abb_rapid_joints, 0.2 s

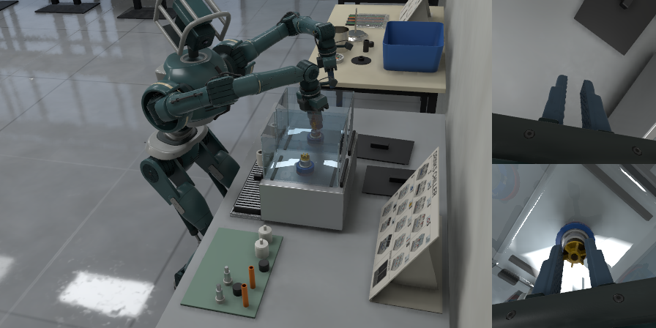R joints 117 9 -106 76 -62 76 -3, 504 27 236, 8 15 -99, 90 -43 1, 27. L joints 123 66 -106 109 -80 95 -109, 432 328 243, 13 4 -99, 49 -87 3, 18. Torso joints 264. Base. Camera 1195 -1468 1158, -46 70 -55, 85 51 -7
T_ROB_R: MoveAbsJ [116.6,9.3,-106.4,75.9,-61.8,76.1,-3.1], vmax, fine, tool0;
T_ROB_R: g_MoveTo 26.8;
T_ROB_L: MoveAbsJ [123.3,66.1,-106.0,108.7,-79.6,95.3,-108.9], vmax, fine, tool0;
T_ROB_L: g_MoveTo 17.9;
Set_torso [264.3];
Set_base [0.0,0.0,0.0];

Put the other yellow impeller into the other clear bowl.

T_ROB_R: MoveAbsJ [117.1,9.1,-108.0,76.3,-60.9,74.7,-3.3], vmax, fine, tool0;
T_ROB_R: g_MoveTo 0.7;
Set_base [-0.1,0.2,0.0];
